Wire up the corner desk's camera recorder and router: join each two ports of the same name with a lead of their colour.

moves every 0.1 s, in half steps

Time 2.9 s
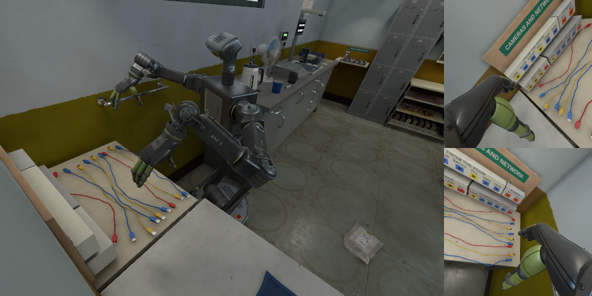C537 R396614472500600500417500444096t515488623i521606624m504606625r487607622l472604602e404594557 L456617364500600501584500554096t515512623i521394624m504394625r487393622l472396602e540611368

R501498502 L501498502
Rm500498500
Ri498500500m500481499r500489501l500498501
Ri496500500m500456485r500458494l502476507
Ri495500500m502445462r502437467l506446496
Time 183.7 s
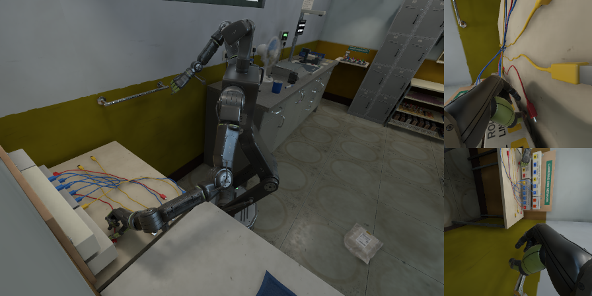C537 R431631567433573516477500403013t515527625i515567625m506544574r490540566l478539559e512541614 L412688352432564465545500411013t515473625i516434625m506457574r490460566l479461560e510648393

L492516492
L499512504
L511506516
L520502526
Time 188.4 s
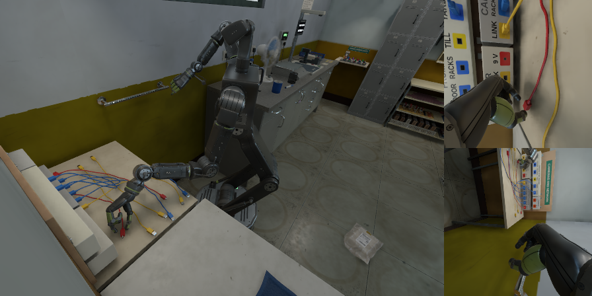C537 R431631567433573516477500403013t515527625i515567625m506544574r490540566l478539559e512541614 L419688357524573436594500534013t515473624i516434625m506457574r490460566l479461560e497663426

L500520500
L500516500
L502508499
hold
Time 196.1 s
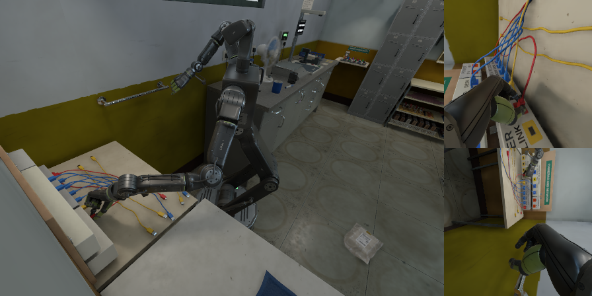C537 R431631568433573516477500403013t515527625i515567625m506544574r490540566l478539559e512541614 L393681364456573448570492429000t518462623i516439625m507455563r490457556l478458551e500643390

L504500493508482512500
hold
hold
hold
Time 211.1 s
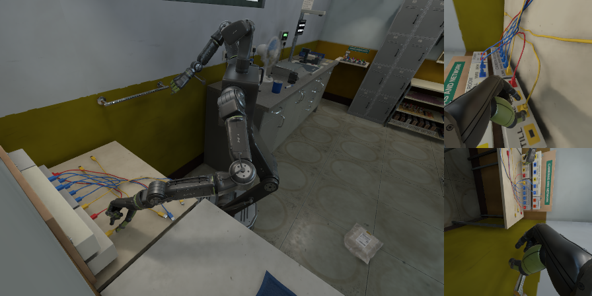C537 R431631567434573516477500403013t515527625i515567625m506544574r490540566l478539559e512541614 L420676354458572444579498439013t515473624i515433626m507457573r490460566l478460559e530624375

L533482535498470501500
L523492523498464501500
L517496518501462502500
L517498518501462502500
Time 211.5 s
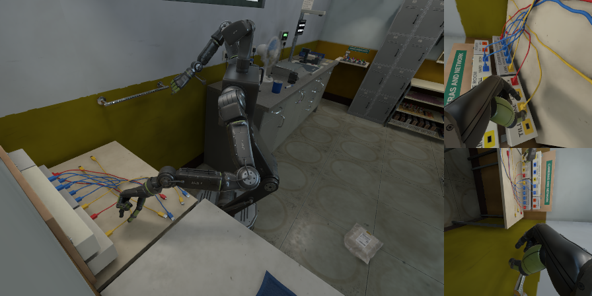C537 R431631567433573516477500403013t515527625i515567625m506544574r490540566l478539559e512541614 L426673360473572436592499460013t515473624i515433626m507457574r490460566l478460559e534640386

L517498518500462500500m500499501
L519498517500462500500
L519498517501462502500
L519498517500462500500
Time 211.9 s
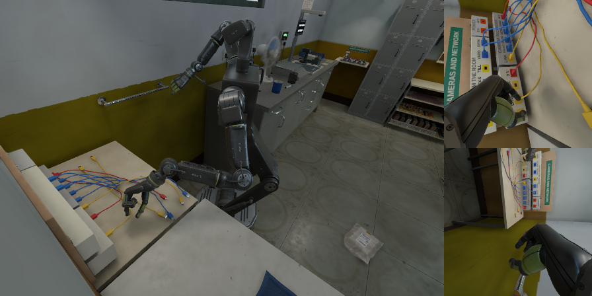C537 R431631567433573516477500403013t515527625i515567625m506544574r490540566l478539559e512541614 L431674364492572431599500487013t515473624i515433626m507456574r490460566l478460559e531652399

L519498517500462500500
L519498517500462500500
L519500517500462500500
L519500517500462500500
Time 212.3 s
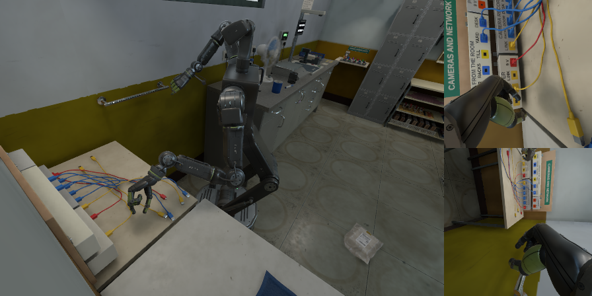C537 R431631567433573516477500403013t515527625i515567625m506544574r490540566l478539559e512541614 L436674368512572432599500516013t515473624i515433626m507456574r490460566l478460559e525660409

L519498515500464500500
L519498515500464500500
L519500515500462500500
L519500515501462502500
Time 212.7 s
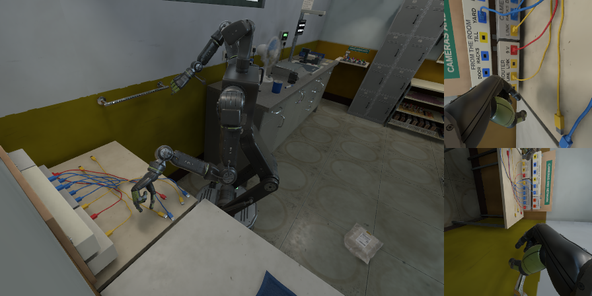C537 R431631567433573516477500403013t515527625i515567625m506544574r490540566l478539559e512541614 L440674372530572438590500543013t515473624i515433626m507456574r490460566l478460559e517664418

L519500515501462502500
L521500515500462500500
L521500515502464499500
L518502514502464499500
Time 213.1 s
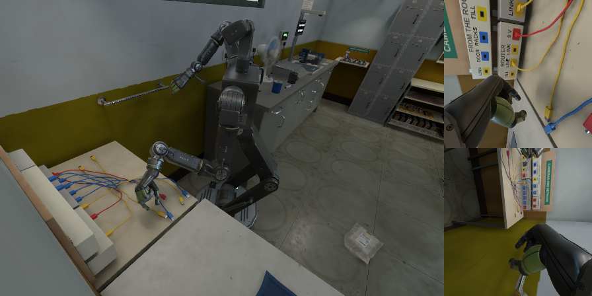C537 R431631567434573516477500403013t515527625i515567625m506544574r490540566l478539559e512541614 L445674376546573449574500567013t515473624i515433626m507456574r490460566l478460559e510665425

L518506512500462500500
L515514508500462500500
L507530504501464502500
L504534501501470502500
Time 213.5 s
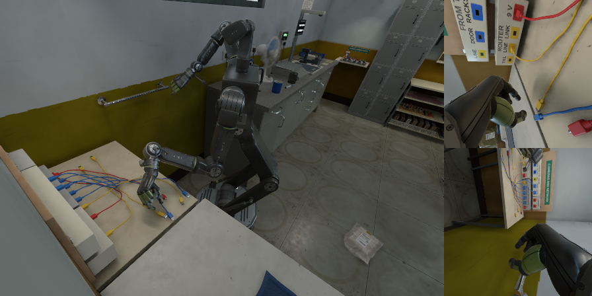C537 R431631567433573516477500403013t515527625i515567625m506544574r490540566l478539559e512541614 L448678379558573464552501585013t515473624i515433626m507456574r490460566l478460559e503666430

L502530499502478499500
L501520498500488500500
L501508498500496500500
hold
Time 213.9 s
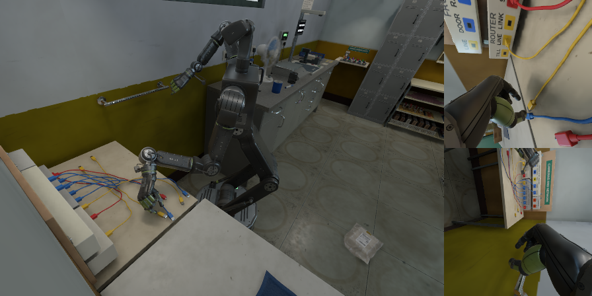C537 R431631567434573516477500403013t515527625i515567625m506544574r490540566l478539559e512541614 L449683379562573471543500590013t515473624i515433626m507456574r490460566l478460559e500665432

hold
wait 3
L501500498
hold
L501498498
